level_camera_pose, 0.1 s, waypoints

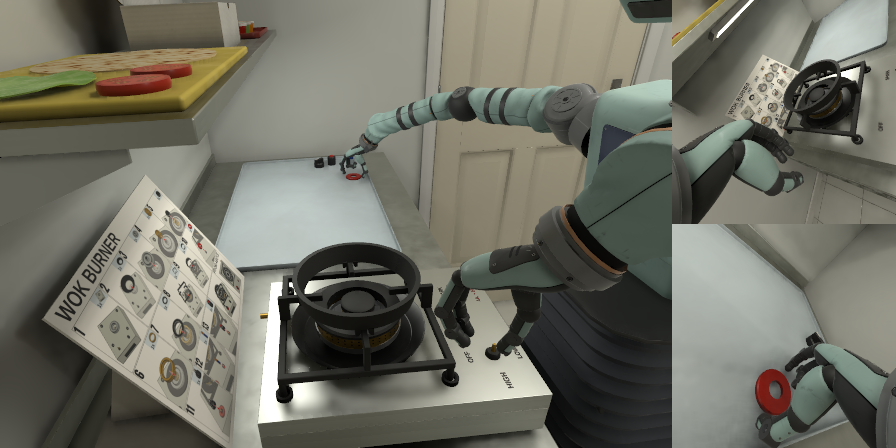R 39 521 1354, 0 100 0, -83 0 56, 43, tips 13 1 99, 13 77 101, 5 37 62. L 128 280 294, 0 100 0, 88 0 -48, 22, tips 13 -22 104, 20 -56 105, 5 -56 105. Base. Camera 537, -2 47 88, 100 4 0
R510630589500600500417500556043t500500500i500500500m500500500 L532570324500600500588500452022t500500500i500500500m500500500 B500500500

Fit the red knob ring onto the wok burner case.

R510631588500600500417500556043t500500501 L532570324499600500588501452020t500499499 B500501500
